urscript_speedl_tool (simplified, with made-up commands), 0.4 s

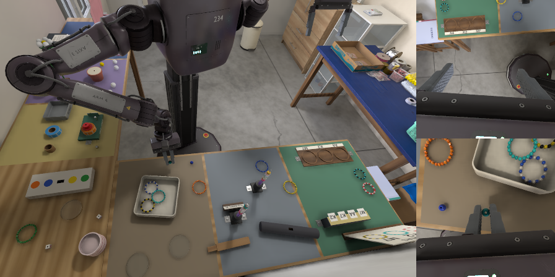R -104 744 383, 14 91 -38, -94 0 -34, 13. L 468 337 741, 7 90 -42, -100 8 -1, 110. Base. Camera 794, 7 82 56, 100 -8 0

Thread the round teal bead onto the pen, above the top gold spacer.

right: speedl(in_tool([0.151, -0.163, -0.055, 0.15, -0.03, -0.33]), a=5)
right: rq_move(255)
left: speedl(in_tool([0.001, -0.002, 0.002, 0.00, 0.00, 0.00]), a=5)
left: rq_move(0)
set_base([0.000, 0.000, 0.000])
